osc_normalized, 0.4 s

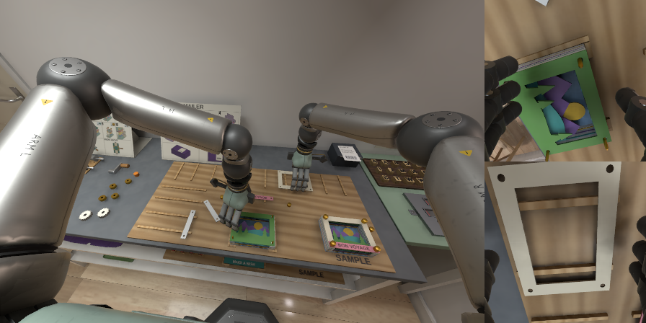R 653 -178 50, -2 -1 -100, -100 0 2, 122, tips 0 -71 145, 23 69 147, 0 69 147, -23 69 147. L 424 55 89, -1 0 -100, 91 -41 -1, 87, tips 0 56 145, 23 -49 146, 0 -48 146, -23 -49 146. Base. Camera 138 9 604, 72 8 -69, 11 -99 0

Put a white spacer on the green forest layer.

[0.000, 0.002, 0.000, 0.000, 0.000, 0.000, -0.93, 0.000, 0.000, 0.000, 0.000, 0.000, 0.000, 0.000, 0.000, 0.000, 0.000, 0.000, 0.000, 0.186, 0.545, -0.091, -0.014, 0.004, -0.527, 0.10, 0.000, -0.066, 0.001, 0.000, 0.089, 0.000, 0.000, 0.089, 0.000, 0.000, 0.091, 0.000, 0.000, 0.000, 0.000]
